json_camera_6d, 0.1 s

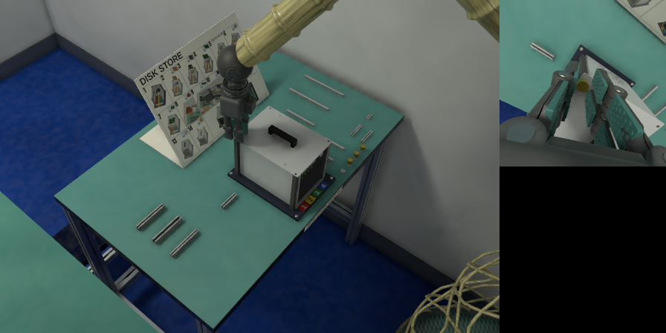R -36 -95 1373, -1 63 77, 38 -71 59, 20. Base. Camera 1187, 0 -64 -77
{"arm": {"position": [-0.036, -0.095, 1.373], "rotation": [-0.925, -0.298, 0.237, 0.381, -0.713, 0.588], "gripper": 0.020}, "base": [0.000, 0.000, 0.000]}

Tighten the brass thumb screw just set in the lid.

{"arm": {"position": [-0.036, -0.095, 1.374], "rotation": [-0.997, 0.057, -0.058, -0.081, -0.769, 0.634], "gripper": 0.020}, "base": [0.000, 0.000, 0.000]}
